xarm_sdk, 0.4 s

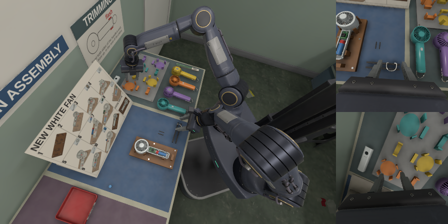R 494 -494 83, 6 -6 -100, -100 2 -6, 46. L 300 -172 59, 48 -31 -82, -54 -84 0, 54. Base. Camera 537 106 773, -23 -44 -87, -96 27 12
right.set_servo_cartesian([493.9, -493.6, 83.1, -176.7, -3.2, -91.2])
right.set_gripper_position(354)
left.set_servo_cartesian([300.3, -171.6, 58.8, 179.9, -35.1, -32.5])
left.set_gripper_position(417)
base.move(0.0, 0.0, 0.0)

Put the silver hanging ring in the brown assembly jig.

right.set_servo_cartesian([548.5, -520.6, 70.0, -177.4, -0.9, -108.9])
left.set_servo_cartesian([300.4, -171.5, 58.7, 179.8, -35.1, -32.5])
base.move(0.0, -0.1, 0.0)
